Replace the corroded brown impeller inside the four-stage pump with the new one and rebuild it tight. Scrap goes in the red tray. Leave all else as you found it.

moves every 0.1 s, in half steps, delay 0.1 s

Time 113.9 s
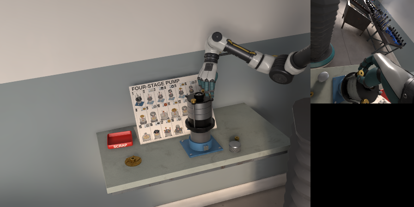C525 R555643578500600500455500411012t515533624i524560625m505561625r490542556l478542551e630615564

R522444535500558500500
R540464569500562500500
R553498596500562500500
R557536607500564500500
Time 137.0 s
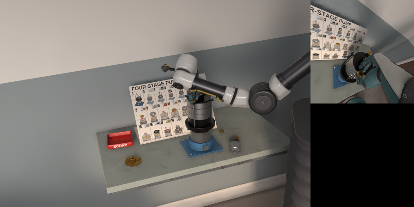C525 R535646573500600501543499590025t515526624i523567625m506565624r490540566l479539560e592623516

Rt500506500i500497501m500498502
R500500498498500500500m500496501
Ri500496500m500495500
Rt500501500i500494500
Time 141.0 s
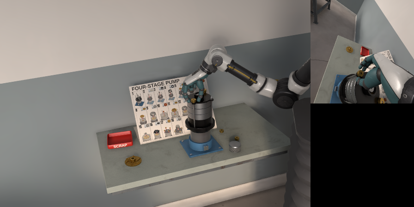C525 R535646573499600500406499534027t515526624i524568626m507568625r490541563l478540558e621635535

R500498498500614498500r500500502l501500501
R500498498500614498500r500500502
R501498496500614498500
R501498496500616498500r500500501l500499501
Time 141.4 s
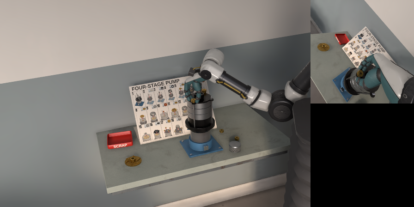C525 R535646573498600500456500590027t515526624i524568626m507568625r490541565l479540559e609635518

R499498496499614496500
R499498496498614498500
R501496496500606498500
R505498497500572498500
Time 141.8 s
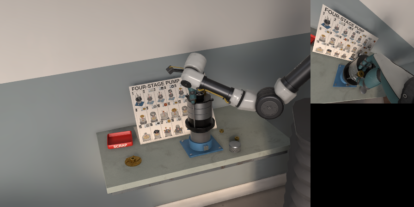C525 R534646573499600500529500596025t515526624i524568626m507566625r490540566l478539560e595626515

R507496497500532498500
Rm499503501
Rm499504501
hold
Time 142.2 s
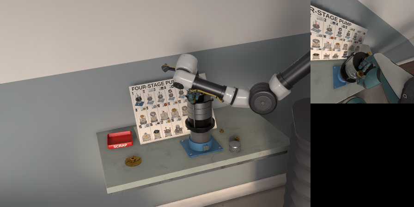C525 R535645573499600501542499591025t515526624i524568626m506565625r490540566l478539560e592624515

R500500498498500500500t500505500i500493500m500497501
hold
R500500498498500500500t500505500i500493499m500496500
Rt499500500i500498499m500499500
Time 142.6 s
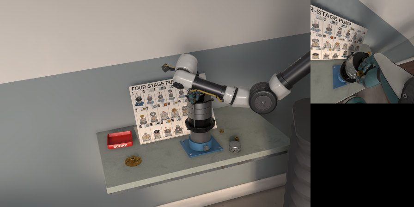C525 R535646573500600500543500590017t515529625i524561626m506562625r490540566l478539560e592623516

R501496496500494500500t500507498i499496499m500497499l500500499
R501496496500488500500t501514496i499493498m500494498r500500497l501500497
R501496496500464500500t501513496m500495498
R500496498500428500500t501513496r500500497l501501497
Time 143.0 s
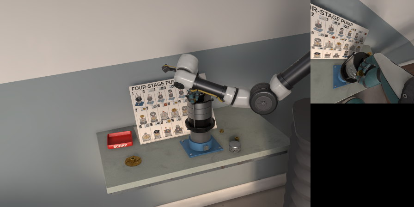C525 R535646573500600500534500594014t515531624i524560625m506561625r490540564l479539557e594625515

R502496498500398500500t501515495i498492497m500494497r500500497l501501497
R502496498500388500500t501517494i498491496m500492496
R502496498502388500500t502520493i498489496m500491496r500500497l500500498
R500496498502388500500t502522492i498488496m499490496r500500497l500500498
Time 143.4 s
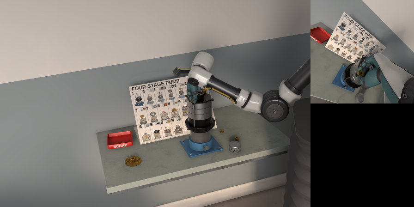C525 R535646573500600500465500594013t515532624i524559625m506560624r490540561l479540554e606634517

R500496498500386502500t502525490i497487495m499489495l500500498
R500496498500386500500r500501497l500501498
R502496498500388500500t502526490i497486495m500489495
R500496498500388500500l500501499
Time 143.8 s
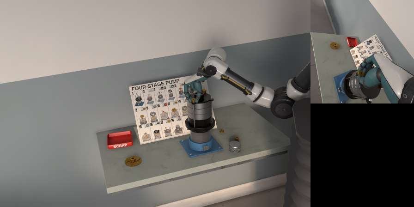C525 R535646573500600501410500543012t515532624i524559625m505559624r490541557l479541552e619635532

R500496498498386500500
R500496498498386500500t502524491i497487495m500490496r499501499l500501499
R502496498498388500500t502521493i498488496m500491497
R502496498498388500500t502519494i498490497m500492497r499501499
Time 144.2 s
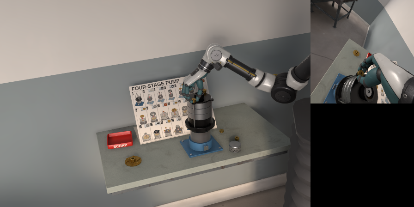C525 R535646573500600501405500469012t515532624i524559625m505560625r490542556l478542551e622627549

R500496498498388500500t502517495m500493497r500501499
R500496498498388500500t501514495i498492497m500494497
R500496498500410500500t501512496i498493497m500495498
R501496496500448500500t500510497m501496498r500501500
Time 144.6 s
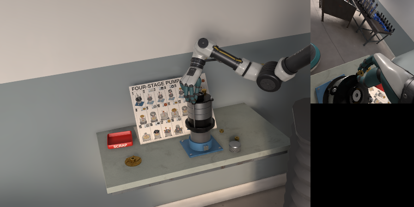C525 R535646573500600500449500414013t515531624i524559625m505560625r490543556l478542551e607616552

Rt501512496
R502496498500498500500t501518494i498490496m500493497
R502496498t501522493i498489496m499491496
Rt501523492i498488496m499490496
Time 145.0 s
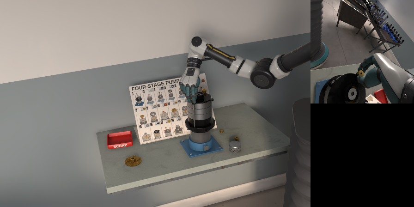C525 R535646573500600500455500410012t515532624i524559625m506560625r490543556l478542551e605614551

Rt502524491i498487495
Rt502520493i498489496m500492496
Rt501510497i499494498m500496498
Rt500499500i499500500m500499500
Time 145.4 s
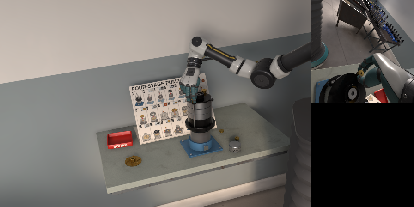C525 R535646573500600500455500411013t515532624i524559625m505560625r490543556l478542551e605614551

R500496498500502500500t500498500i499503500m500502500
R500496498500506500500t500496500i500505500m500504500
R502496498500532500500t500495500i500508500m500507500r500499502l500499501
R502496498502570500500t500495500i500508500r500497504l501497503
R505498497500602500500t500498500i500505500m501504500r500499505l501498505
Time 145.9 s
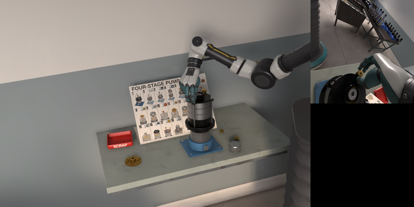C525 R534646573500600500444500417023t515527624i524565625m505565625r490543557l478541551e611618552

R505496497500612500500i500501500r500499503
R503496496500612500500r500501504l500500502
R499496496500614502500l500500503
R497498495500614502500r500501503
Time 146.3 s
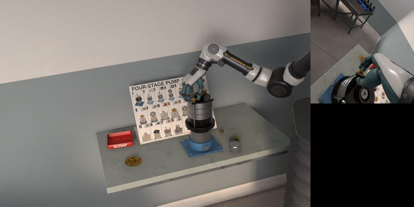C525 R535645573500600500403500477027t515526624i524568625m506568625r490541562l479539556e624629547

R499498496500614500500r500500502l500500503
R499498496500614498500
R501498496500614498500r500499501
R501500496500616498500r500499501l501500501
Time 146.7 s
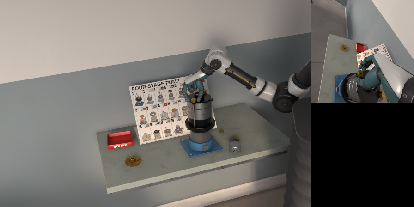C525 R535645573499600500414500551027t515526624i524568625m506568625r490542564l478539559e617636528

R500498498500616498500
R501498496500614498500r500499501
R501498496500614498500
R501498496500614498500
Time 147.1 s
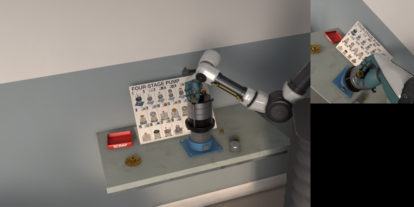C525 R535645573499600500473500596027t515526624i524568625m506568625r490540566l479539560e604633515

R499498496498616498500
R501496496501592496500
R505498497501552496500m499502501
hold
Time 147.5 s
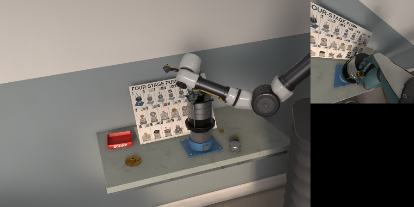C525 R534646573500600501540499592026t515526624i524568625m507566624r490540566l479539560e592624515

Rm500503501
Rm500504502
Rt500505500i500495500m500498501
R500498498498500502500m500497501
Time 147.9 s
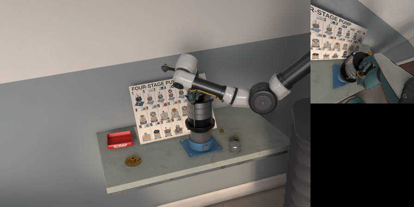C525 R535645573500600501542499591026t515526624i524568625m506566625r490540566l479539560e592623516

Ri500495500m500495500
Rt500504500i500495500m500495500
R500496498500498500500t500502499i499499499m500499499
R501496496500490500500t501508498i499497499m500497498r500500498l500500498
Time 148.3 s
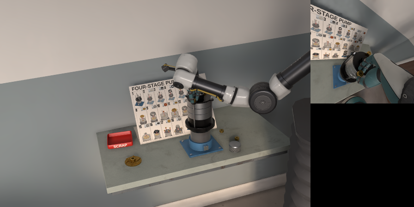C525 R535646573500600500543500590016t515530625i524561626m506561626r490540566l479539560e592623516

R501496496500478500500t502515496i499495498m500495497r500500497
R500496498500446500500t502517495i499493498m500493497l500500497
R500496498502414500500r500500497
R502496498502392500500t501516495i499491498m499491497r500500497l501501497
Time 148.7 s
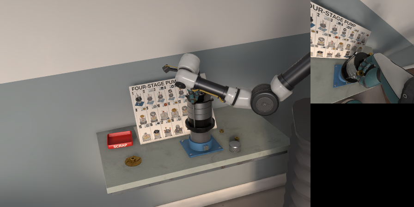C525 R535646573500600499520501598014t515532624i524561625m506561625r490540563l479539557e598629515

R502496498502388500500
R500496500500388500500r500500497l501501498
R500496498500386500500t501517494i498492497l500500498
R500496498500388500500i498493497r500501497l500500498
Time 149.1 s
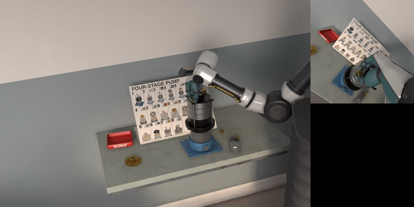C525 R535646573500600500448500585012t515532624i524559625m505559625r490540560l479540554e611636521

R500498498500386500500
R500498498500388500500t500517494l500501498
R500496498500386500500r499501498
R500496498498386500500
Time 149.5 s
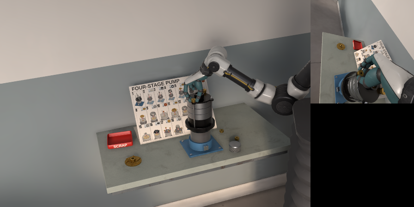C525 R535646573500600501403500525012t515532624i524560625m505560625r491541557l479541552e622633540

R500496498498388500500
R500496498498388500500r500502499l500501499
R500496498498386500500
R500496498498386500500
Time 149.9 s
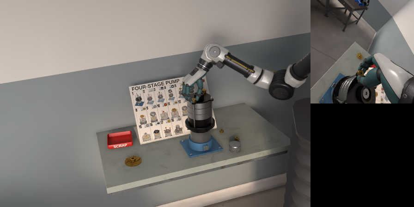C525 R535646573500600501412501452012t515532624i524560625m505560625r490542556l478542551e618623551

R501496496498394500500
R501496496498430500500
R501496496500468500500
hold
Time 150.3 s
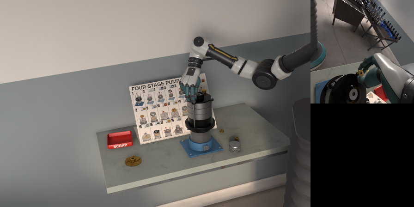C525 R535646573500600500454500411013t515532624i524560625m505559625r490543556l478542551e605614552

hold
hold
R501496496500500500500t500509498i499496499m500497499
Rt501500500i500500501m500499500
R501496496500504500500t500498500i500502500m500502500
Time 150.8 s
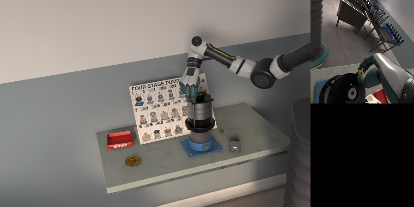C525 R535646573499600500456500410014t515531624i524560625m505560625r490543556l478542551e605614551

R502496498500516500500t500496500i500504500m500504500
R502498498500552500500t500496500i500506500m500508500r500499502l500499501
R504498499500588498500t500496500i500506500r500496503l501497503
R505498497500608500500t500498500m501504500r500499505l500499504
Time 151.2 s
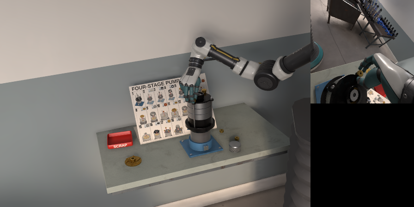C525 R535646573500600500430500428025t515526624i524566625m505567625r490542557l478541552e613620552

R503496496500612500500r500499504l501498505
R501496496500614502500r500500507l500499506
R499496496500614502500r500499505
R499498496500614500500r500500504l500500503
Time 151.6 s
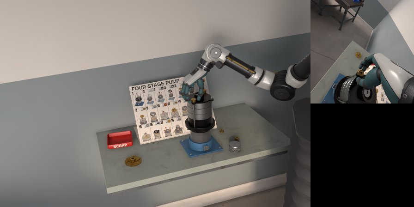C525 R535645573500600500400500496027t515525624i524568625m506568625r490540564l478539558e624630545

R499498496500614500500
R499498496500614498500r500500501
R501498496500614498500
R500498498500614498500
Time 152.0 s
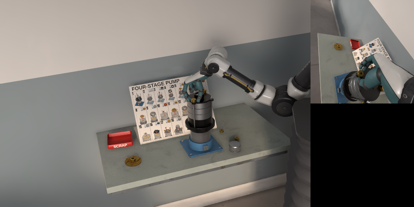C525 R535645573499600499425500566027t515525624i524568625m506568625r490540566l478539559e616636526

R500498498500616498500
R501498496500614498500
R501498496500614498500
R501498496499614496500
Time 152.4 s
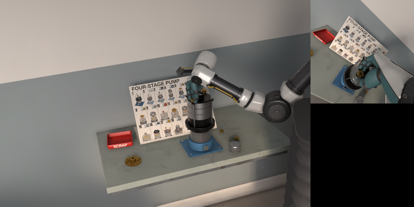C525 R535646573498600500492500600027t515525624i524568625m506568625r490540566l478539559e602632515

R499496496498608498500
R503498496500574498500
Rm499502501
hold
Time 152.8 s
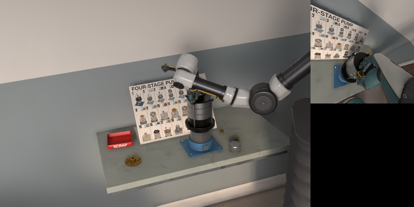C525 R534646573499600501542500591026t515525624i524568625m506566625r490540566l478539559e592624516

Rm500504501
hold
R500498498498500500500t500505500i500496500m500497501
hold
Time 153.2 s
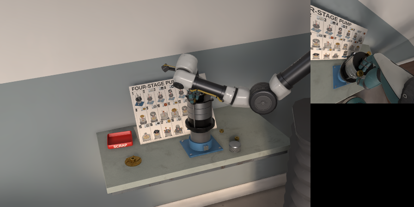C525 R535645573500600501542500591025t515526624i524567625m506566625r490540566l478539559e592623516

Ri500496500m500496500
Rt500504500i500496500m500496500
R501494496500494500500t500499500i500496500
R501494496500488500500t501503499i500499500m500498499
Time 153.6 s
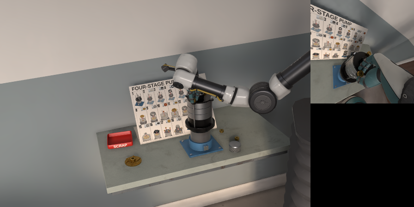C525 R535646573500600500542500591017t515530625i524562625m506562626r490540566l478539559e592623516

R503496496500464500500t501510497i499498499m500495497r500500498l501500498
R503498496500428500500t501513496i499497498m500494497r500500497
R502496498502400500500l501501497
R502496498502388500500i500495499m500494498r500500497
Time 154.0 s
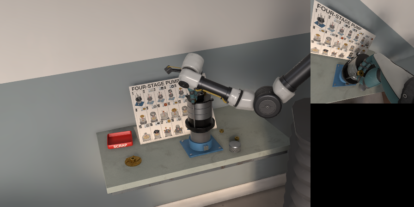C525 R535646573500600500502500600014t516532624i523561624m506561625r490540563l479539557e600630515

R502496498502386500500t499513497m500493497r500500497l501500498
R500496498500388500500t499514496i499494499m499492497l500500498
R500496498500388500500t500516495i499493498m499491496r500500497l500500498
R500496498500388500500l500500498
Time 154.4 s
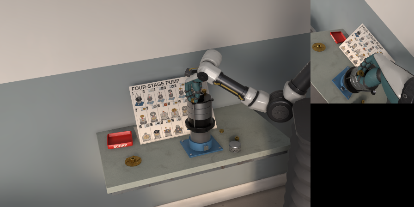C525 R535646573500600500432500574013t515532624i524560625m506561625r490540561l479540555e613636523

R502496498500386500500t501517495m500490496r500500497l500501498
R500496498498388500500r500501497l500501498
R500496498498388500500
R500496498498388500500
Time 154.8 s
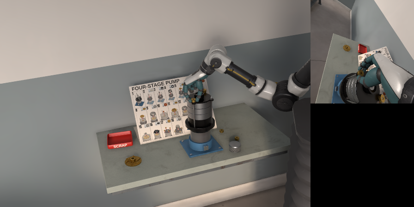C525 R535646573501600501400501506013t515532624i524560625m506561625r491541557l479541552e623632542

R500496498498386502500r499501499l500501499
R500496498498386500500
R500496498498388500500
R500496498498388500500r500502499
